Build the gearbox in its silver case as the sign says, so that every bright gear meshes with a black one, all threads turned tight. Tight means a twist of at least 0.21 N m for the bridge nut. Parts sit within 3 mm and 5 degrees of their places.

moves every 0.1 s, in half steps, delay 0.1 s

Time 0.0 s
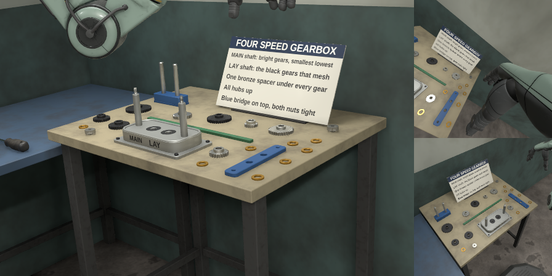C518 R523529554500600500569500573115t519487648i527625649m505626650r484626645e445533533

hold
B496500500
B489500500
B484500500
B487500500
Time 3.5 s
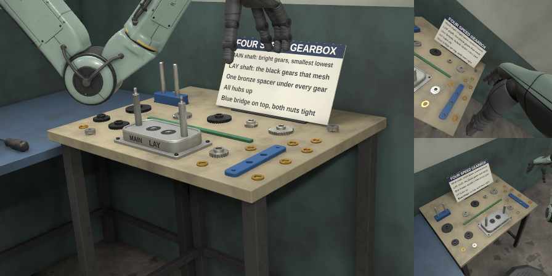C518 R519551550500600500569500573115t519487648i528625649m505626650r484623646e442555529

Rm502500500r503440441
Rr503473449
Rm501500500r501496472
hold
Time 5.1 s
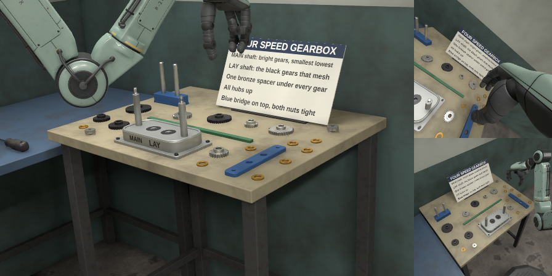C518 R504556591500600500565499576060t520516649i530593650m508596650r487548580e430560547

R462512599t500509500m500490500
R462512599502496500500t500509500i500495500m500495500
R464514599502496500500t500504500i500496500m500495500
R464514599502496498500t500503500m500496500
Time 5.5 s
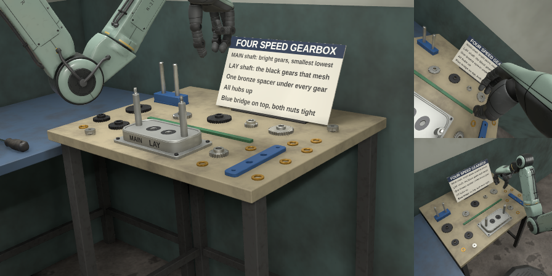C518 R497559611501600501563499577040t520526649i530584650m508585650r487548580e426560554

R464512601502496498500t500500499m500499500
R464512601502496498500t500508499i500496499m500497499r500500498
R464512601502496500500t500501500i501500500m500499500r500501500
R464512599502496500500t500501500i500499500
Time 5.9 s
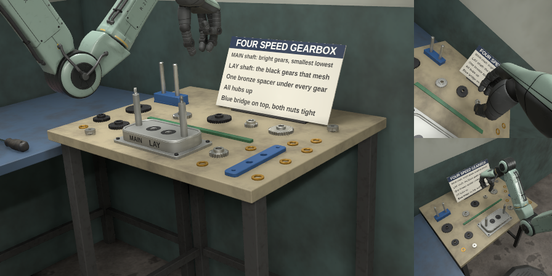C518 R488562636502600501561498579030t520532648i530579650m508581649r487548579e422559565

R464512599502496498500i500502500r500500501
R464514601
R464512601504496498500
R464512599
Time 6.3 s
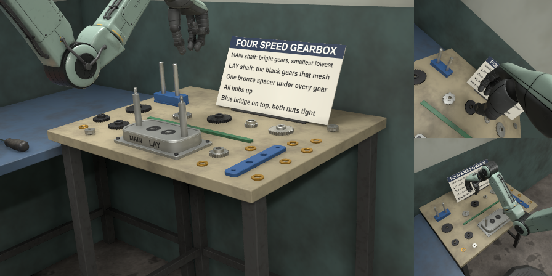C518 R481565656502600501559498581031t519531648i531581650m508581650r487548580e421556573

R464512599502496500500
R464514599502496500500
R466514599502496498500
R466512599
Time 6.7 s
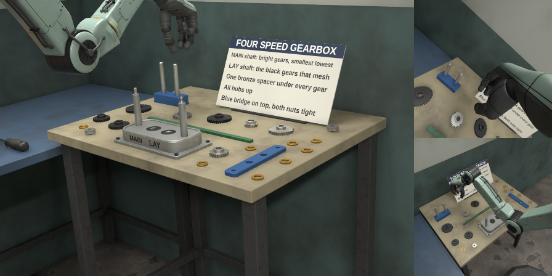C518 R472568681502600502556497583031t519531648i531581650m508581650r487548580e418549587

R466510599504498498500
R473516586504496500500
R488524561
R502530536
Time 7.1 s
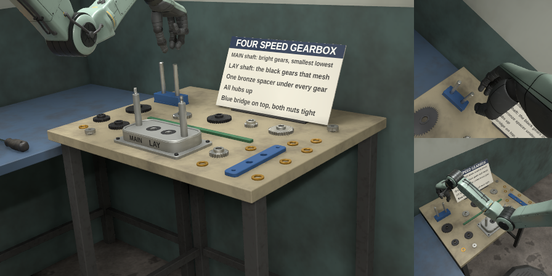C518 R466571700502600503554497584031t519531648i531581650m508581650r487548580e417542596

R512532517502500498500
R514526505
R510512499
hold
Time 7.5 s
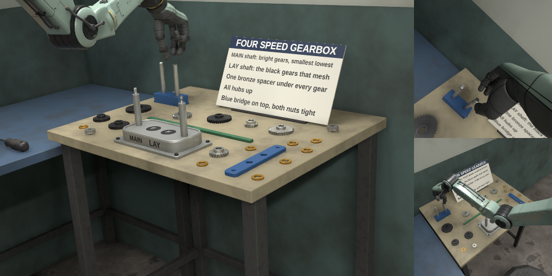C518 R467577705503600503554496584031t519531648i531581650m508581650r487548580e418540599

hold
hold
hold
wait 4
R500516502
